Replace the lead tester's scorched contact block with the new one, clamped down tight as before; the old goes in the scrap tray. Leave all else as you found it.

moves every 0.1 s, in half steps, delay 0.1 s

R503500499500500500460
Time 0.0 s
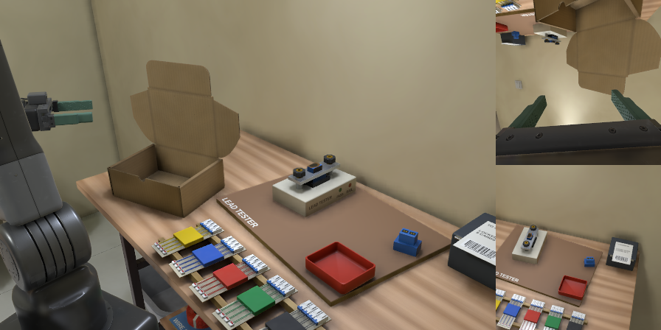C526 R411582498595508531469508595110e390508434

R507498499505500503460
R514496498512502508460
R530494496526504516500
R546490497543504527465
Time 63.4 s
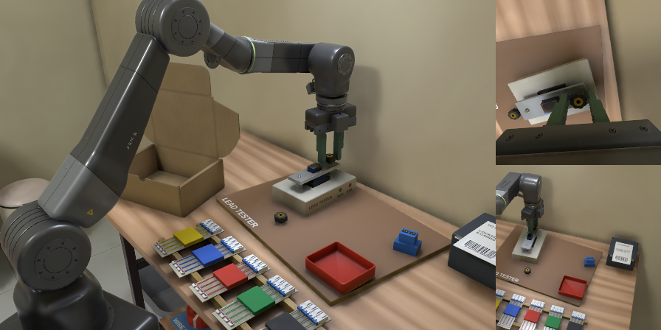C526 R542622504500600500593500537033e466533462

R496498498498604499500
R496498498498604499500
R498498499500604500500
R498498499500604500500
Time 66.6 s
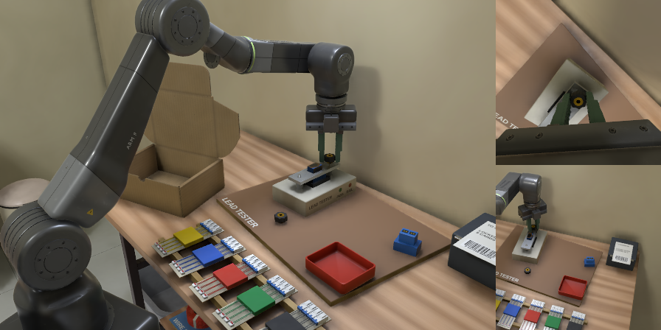C526 R542622504500600500599500488025e466532461

R496498498499396502500
R496498498499396502500
R496498498502396501500
R496498498500396500500
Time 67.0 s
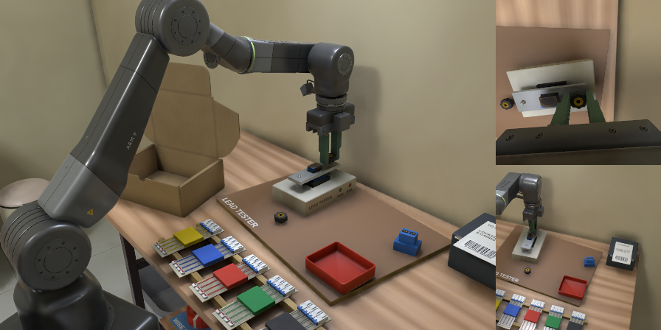C526 R542622504500600500573500568025e466532462

R496498498499396502500
R496498498499402502510
R496498498500432500508
R496498498500466500500
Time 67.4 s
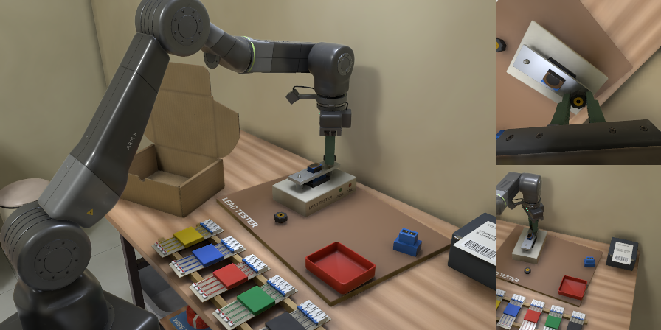C526 R542622504500600500509500600025e466532461

hold
hold
hold
R499498502500500500500
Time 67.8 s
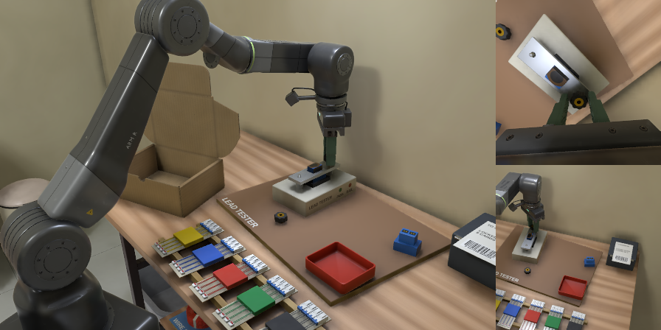C526 R542622504500600500500500600033e465532461

hold
hold
hold
R496498498500544500500
R496498498500586500500
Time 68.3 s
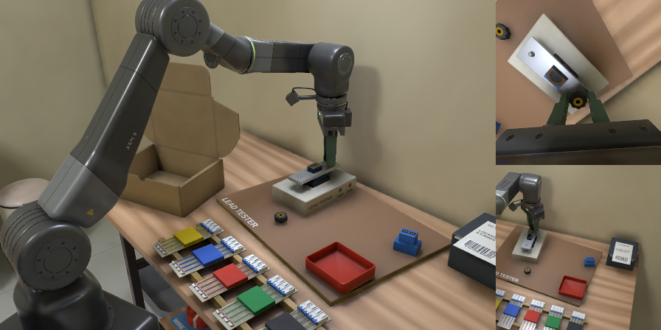C526 R542622504500600500500500600033e466533462

R498498499500602500500
R498498499500604500500
R498498499500604500500
R498498499500602500500
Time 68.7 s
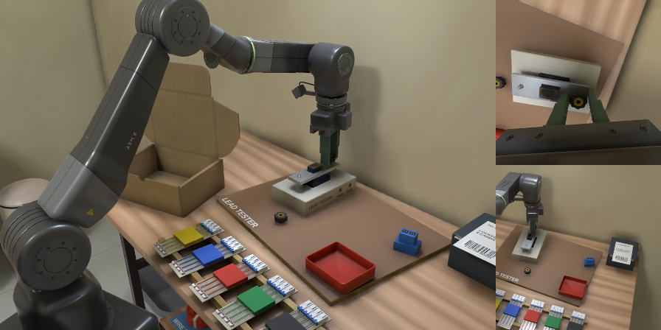C526 R542622504500600500565500576033e466532462

R498498499500602500500
R498498499500604500500
R498498499500604500500
R498498499498604499500
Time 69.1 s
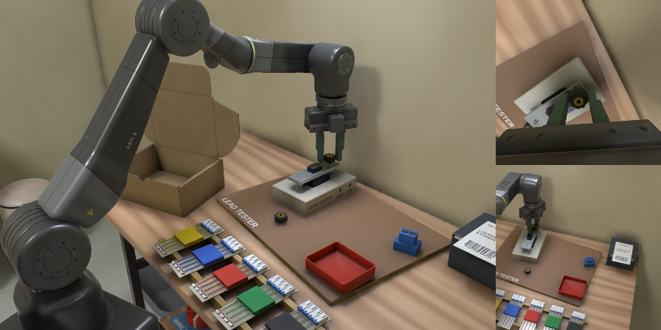C526 R542622504500600501600500509033e466532461

R498498499498604499500
R498498499500602500500
R496498498500602500500
R496498498500604500500
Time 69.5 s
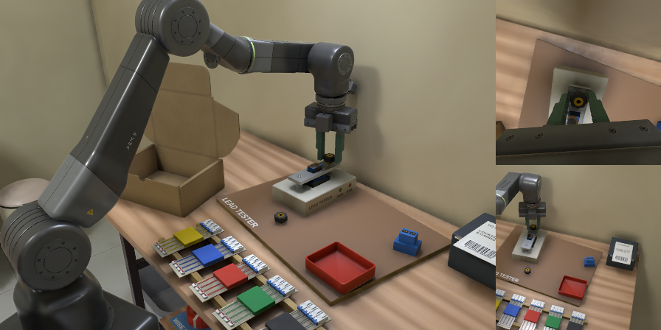C526 R542621504500600500578500437033e466533462

R498498499500604500500
R498498499500604500500
R498500499500604500500
R498498499500604500500
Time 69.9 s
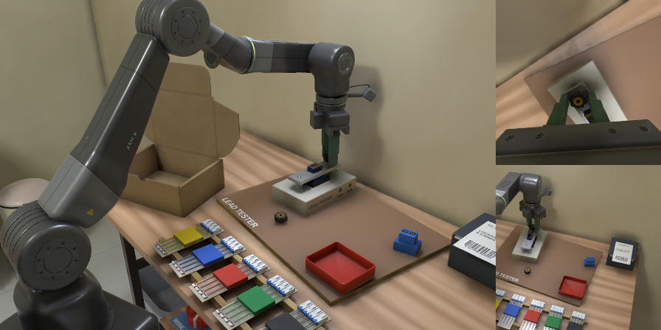C526 R542621504500600500520500402033e466533462

R498498499500602500500
R498498499500596500487
R497498501500568500500
R498498499500534500500
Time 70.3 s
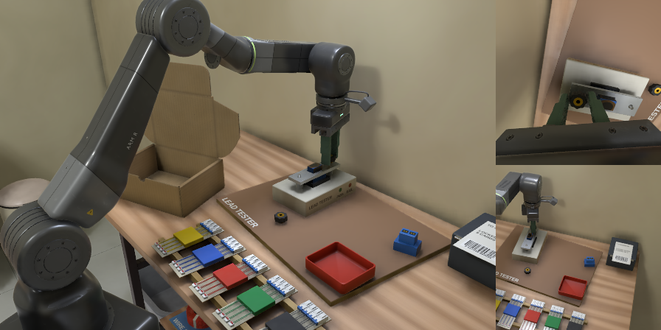C526 R542622504499600500440500420033e466533462

R496498498500512500500
hold
R496498498500500500493
R496498498500492500504
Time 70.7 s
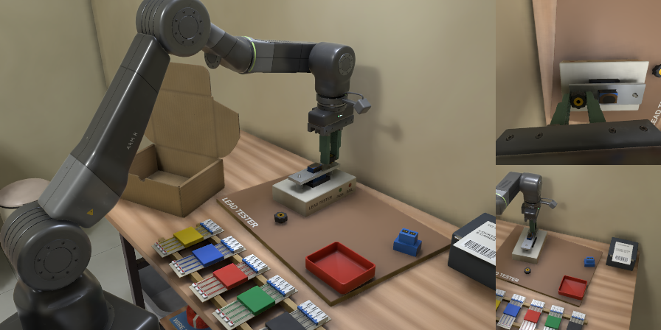C526 R542622504499600500428500431025e466533462

R496498498501456498500
R496498498501418498500
R496498498500400500500
R496498498500394500500
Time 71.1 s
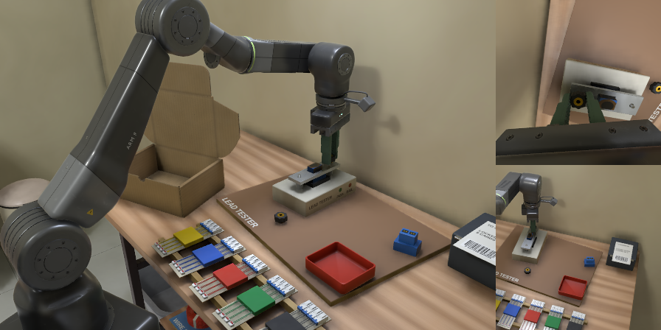C526 R542622504500600500452500412025e466532461

R496498498500394500500
R496498498500396500500
R496498498500396500500
R496498498500394500500
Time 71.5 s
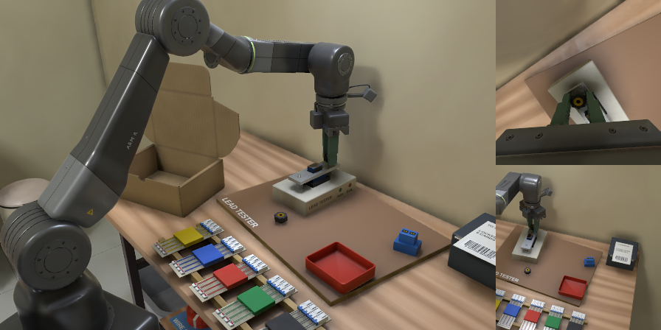C526 R542621504500600500518500402025e466532461

R496498498500394500500
R496498498500396500500
R496498498500396500500
R496498498500396500500
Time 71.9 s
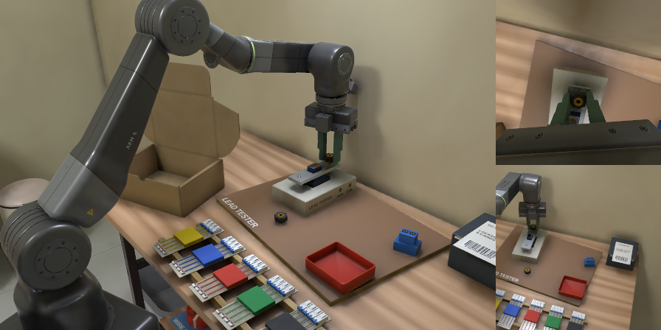C526 R542621504500600500582500443025e465532461

R496498498500396500500
R496498498499394502500
R496498498499394502500
R496498498500396500500
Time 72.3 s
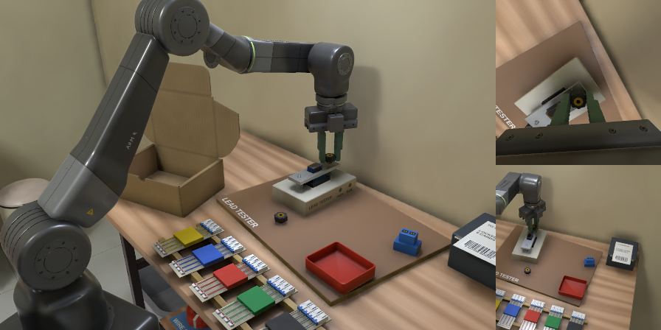C526 R542621504500600500597500526025e466532461

R496498498500398500500
R496498498500396500500
R496498498500396500500
R498498499500402500510
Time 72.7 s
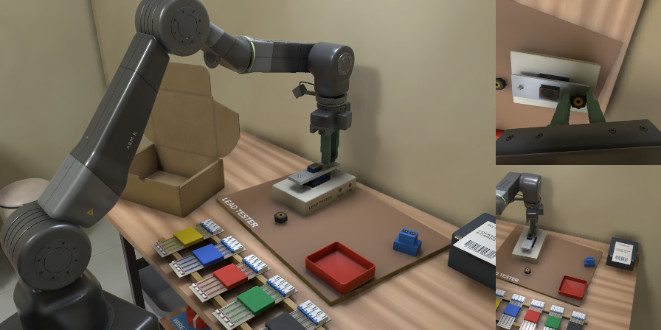C526 R542621504500600500550500586025e466532461

R498498499500432500508
R498498499500466500500
hold
hold
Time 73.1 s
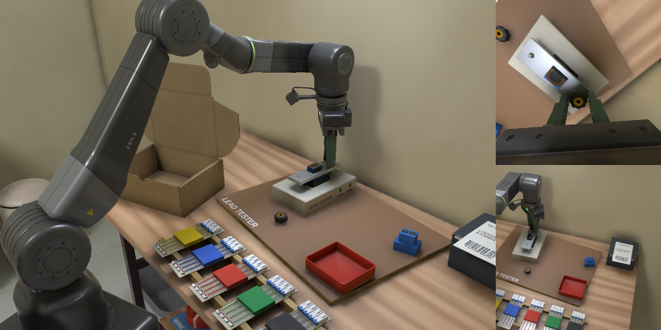C526 R542621504500600500501500600035e466532462

R498498499500500500500
hold
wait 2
R496498498500544500500
R496498498500588500500
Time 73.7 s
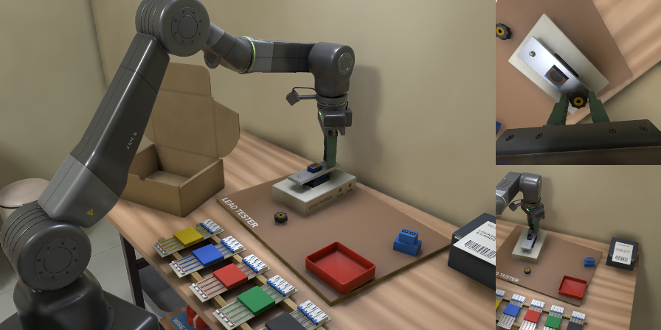C526 R542621504500600500500500600033e466533462

R498498499500604500500
R498498499500606500500
R498498499500606500500
R497498501498606499500
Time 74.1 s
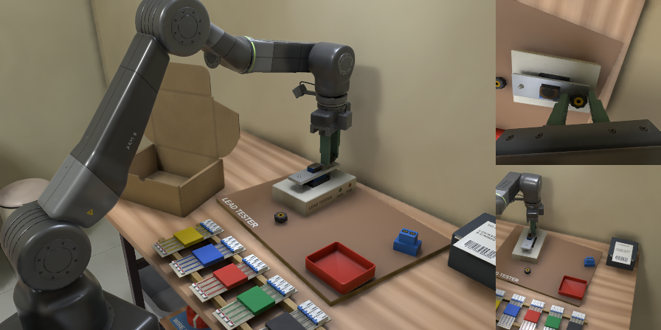C526 R542621504500600500558500582033e466532461

R497498501498606499500
R498498499500604500500
R498498499500604500500
R498498499500606500500
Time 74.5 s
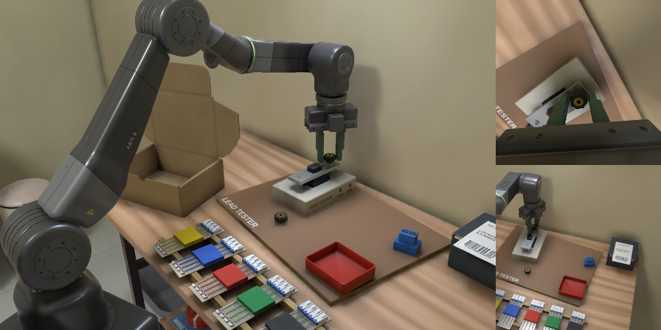C526 R542621504500600500599500516033e466533462

R496500498500606500500
R496498498500600500487
R498498499500568500500
R498498499500534500500
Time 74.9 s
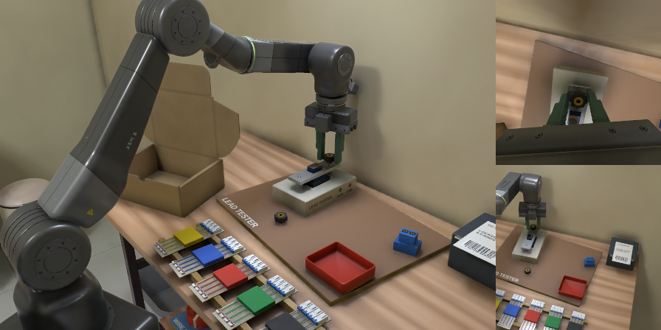C526 R542622504500600500581500441033e466532461

R498498499500512500500
hold
R498498499500500500493
R498498499500492500504
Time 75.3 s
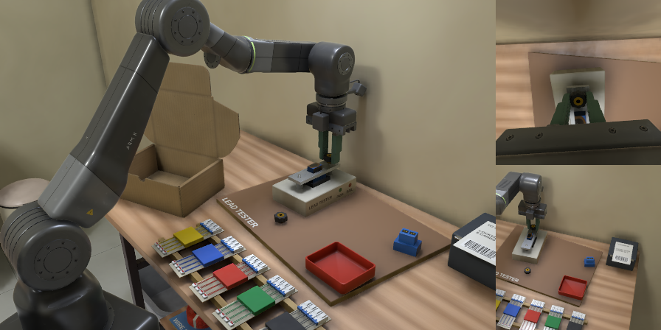C526 R542621504500600500565500424025e466532461

R498498499500454500500
R498498499500412500500
R498498499500394500500
R498496499500392500500
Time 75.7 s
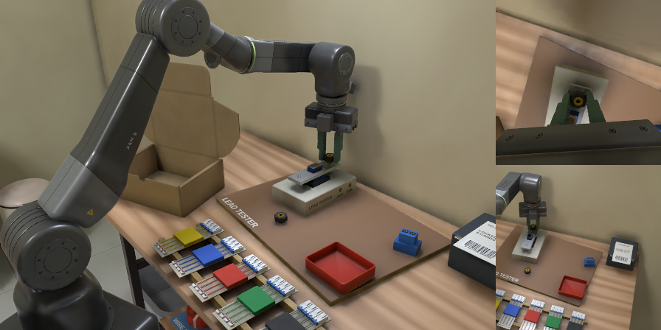C526 R542621504500600500591500458025e466533461

R497496501500390500500
R497496501500390500500
R497496501502390501500
R496494500502390501500
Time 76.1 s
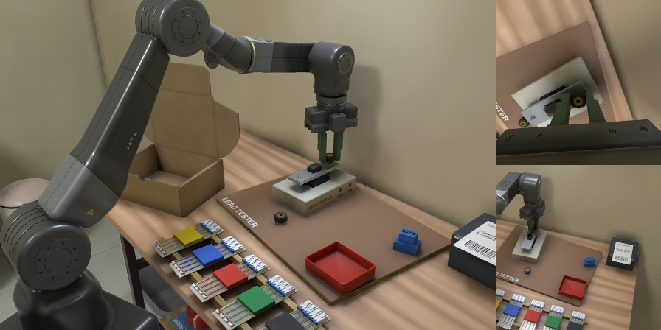C526 R542621504500600500592500538025e466533462

R496496498500390500500
R498498499500396500500
R498498499500428500500
R496498498500466500500
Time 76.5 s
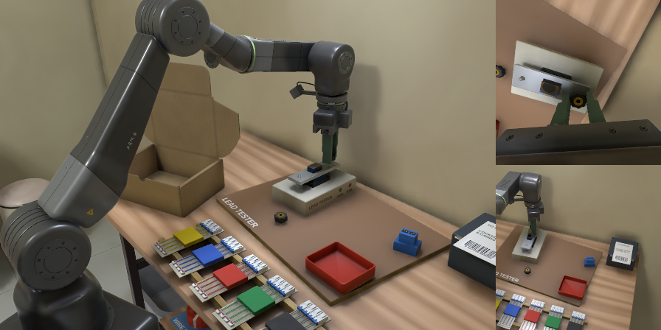C526 R542621504500600500539500592025e466533462

R496498498500488500500
hold
hold
R496492500500502500500
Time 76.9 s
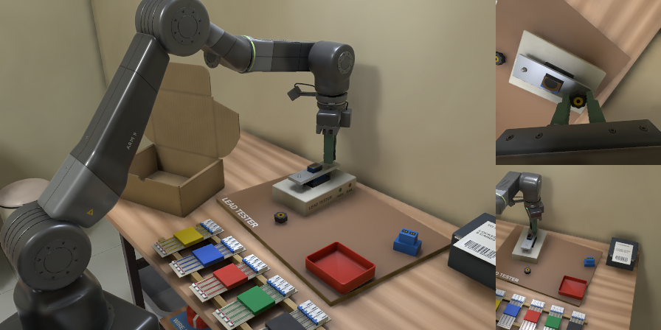C526 R542621504500600500531500595025e466532462

R496484498500506500500
R502476492500518500500
R509476480500532500500
R515488463500546500500
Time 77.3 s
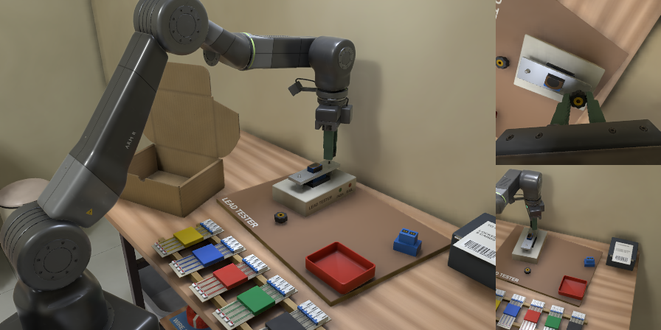C526 R542618504500600500537500593025e465532461

R523504447501558498500
R529526432501564498500
R531542424500566500500
R528554431500566500500
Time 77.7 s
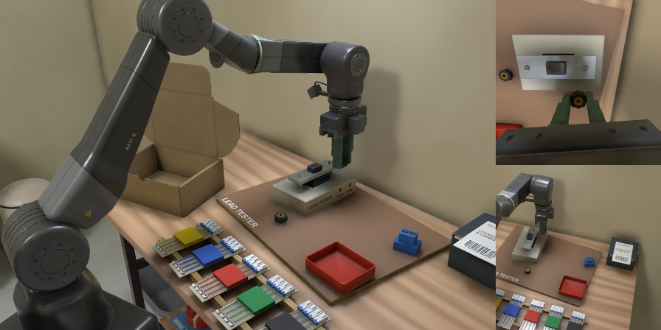C526 R548621491500600500575500566025e468531456

R523560447498564499500
R513560467498554499500
R507556481500542500500
R502540492500526500500
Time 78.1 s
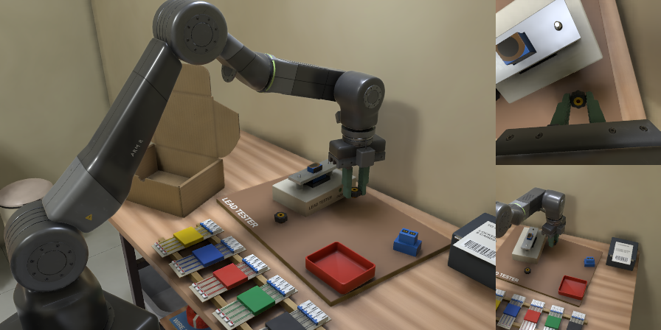C526 R553634481500600500596500528025e474534453

R497526496500512500500
R497514501
R497506501
hold
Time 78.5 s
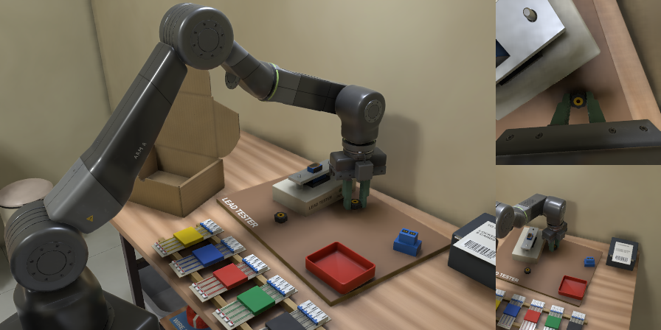C526 R553639480499600500598501519025e476537454

hold
R498500499500500500513
hold
hold
hold
